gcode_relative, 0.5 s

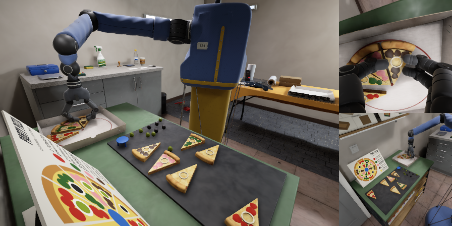R 664 -547 16, -1 1 -100, -75 66 2, 29, tips 0 -26 158, 15 25 160, -15 26 160. Base. Camera 1193 134 394, -85 -32 -41, -36 93 2

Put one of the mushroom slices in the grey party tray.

G91 G1 X2.2 Y0.1 Z17.8 A0.0 B0.0 C0.0 S29.1
M100 (thumb) 0.0 -0.8 1.1
M100 (middle) 0.0 -1.2 0.1
M100 (base) -0.1 0.0 0.0
